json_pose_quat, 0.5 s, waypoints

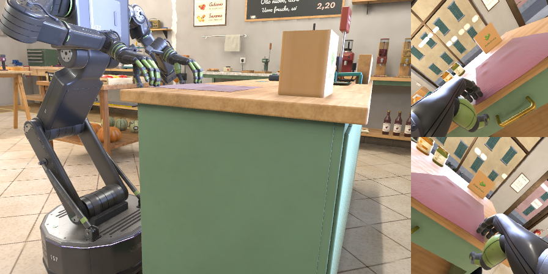R 414 -124 883, 37 0 -93, 93 -2 37, 47, tips 15 17 124, 21 77 126, 4 80 126, -12 78 121, -28 80 110. L 414 137 884, 37 1 -93, -93 0 -37, 42, tips 15 -19 124, 22 -75 125, 4 -76 125, -12 -76 121, -27 -77 109. Camera 1068 -929 948, -46 86 -23, 88 48 2
{"right": {"position": [0.414, -0.124, 0.883], "rotation": [0.133, 0.699, 0.689, 0.136], "gripper": 0.047, "thumb": [0.015, 0.017, 0.124], "index": [0.021, 0.077, 0.126], "middle": [0.004, 0.080, 0.126], "ring": [-0.012, 0.078, 0.121], "little": [-0.028, 0.080, 0.110]}, "left": {"position": [0.414, 0.137, 0.884], "rotation": [0.135, -0.695, 0.695, -0.130], "gripper": 0.042, "thumb": [0.015, -0.019, 0.124], "index": [0.022, -0.075, 0.125], "middle": [0.004, -0.076, 0.125], "ring": [-0.012, -0.076, 0.121], "little": [-0.027, -0.077, 0.109]}}

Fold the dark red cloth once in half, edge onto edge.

{"right": {"position": [0.413, -0.125, 0.867], "rotation": [0.334, 0.631, 0.611, 0.343], "gripper": 0.043, "index": [0.021, 0.076, 0.126], "middle": [0.004, 0.074, 0.125], "little": [-0.028, 0.080, 0.109]}, "left": {"position": [0.406, 0.136, 0.868], "rotation": [0.337, -0.619, 0.624, -0.337], "gripper": 0.041, "thumb": [0.015, -0.019, 0.125], "index": [0.021, -0.074, 0.126], "middle": [0.004, -0.075, 0.125], "ring": [-0.012, -0.075, 0.122]}}
